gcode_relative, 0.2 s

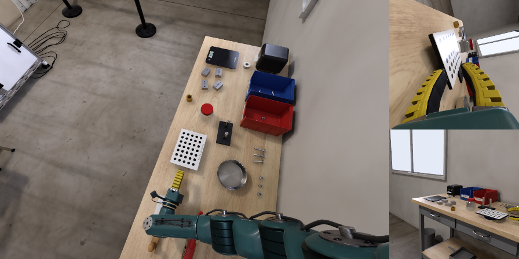R 299 -96 68, 0 -98 -21, 0 -21 98, 31. Base. Camera 216 -53 820, 10 -35 -93, -96 -29 0

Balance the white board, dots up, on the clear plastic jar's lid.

G91 G1 X1.5 Y-6.1 Z-13.7 A0.0 B0.0 C0.0 S30.5
